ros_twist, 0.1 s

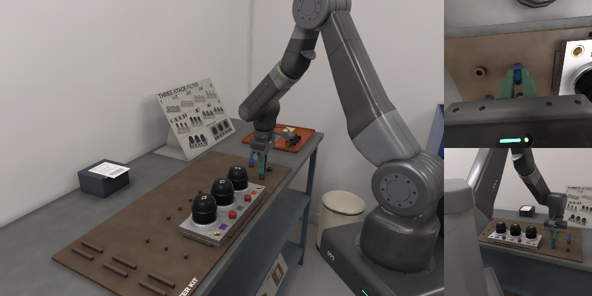R 180 -471 50, 0 0 -100, 72 69 0, 12. Base. Camera 615 435 543, -28 -88 -38, -95 30 0

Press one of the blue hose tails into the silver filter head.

twist: {linear: {x: 0.000, y: 0.000, z: 0.000}, angular: {x: 0.00, y: 0.00, z: 0.00}}
gripper: {position: 0.000}
cmd_vel: {linear: {x: 0.000, y: 0.000}, angular: {z: 0.00}}
